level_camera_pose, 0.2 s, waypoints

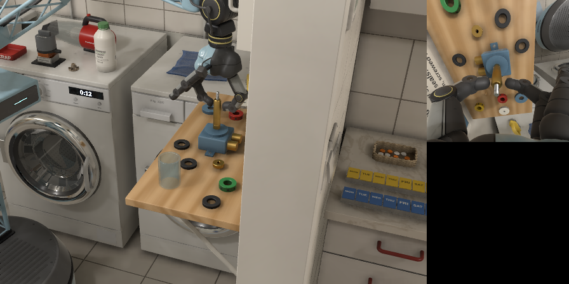R 28 712 1306, -1 100 -1, -85 0 52, 28, tips 0 -27 158, 30 121 160, 0 24 160, -30 121 160. Base. Camera 1799, 1 53 85, 100 -2 0
R507678576499600499415500552028t500500500i500500500m500500500r500500500 B500500500

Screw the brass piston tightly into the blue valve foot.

R507678576499600500415500552028t500501500i500502498r500502498
